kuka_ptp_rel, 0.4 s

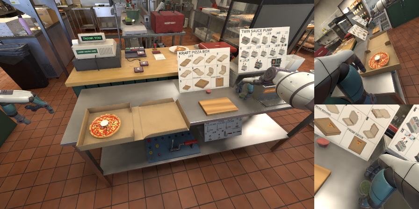R joints 73 62 -50 51 82 -47 -13, 795 -770 32, 1 0 -100, 99 -12 1, 62, tips 21 17 153, 33 99 154, 9 99 154. L joints 69 68 -43 90 113 -71 -59, 687 430 175, 5 -13 -99, -36 92 -14, 51, tips 21 -9 153, 21 -106 154, 8 -54 93. Torso joints 497. Base. Head -11 42. Camera 187 -17 611, 72 -15 -68, -20 -98 0

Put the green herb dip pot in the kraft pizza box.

R: PTP_REL {A1 -0.25, A2 -0.66, A3 0.14, A4 -0.98, A5 0.11, A6 0.42, A7 -0.66}
L: PTP_REL {A1 0.08, A2 -0.14, A3 -0.05, A4 -0.14, A5 -0.09, A6 -0.07, A7 0.02}
L: GRIP(51.1)
